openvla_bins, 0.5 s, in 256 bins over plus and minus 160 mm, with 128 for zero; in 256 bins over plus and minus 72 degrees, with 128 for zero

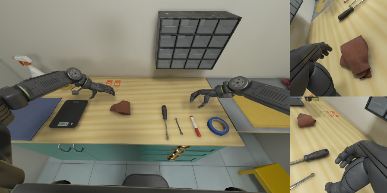R 285 39 578, -34 80 50, -62 -59 52, 40, tips 13 13 104, 18 66 106, 3 65 105, -11 66 102, -23 68 92. L -268 5 653, 0 66 75, -97 17 -15, 81, tips 12 31 90, 18 -110 90, 3 -109 92, -11 -109 89, -26 -104 71. Base. Head 2 49. Camera 1502, 0 -66 -75

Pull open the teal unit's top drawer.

128 128 128 128 128 128 127 128 128 128 128 128 128 128 128 128 128 128 128 128 128 128 162 141 131 128 134 135 255 128 128 128 128 128 128 128 128 128 128 128 128 128 127 127 128 128 128 128 128
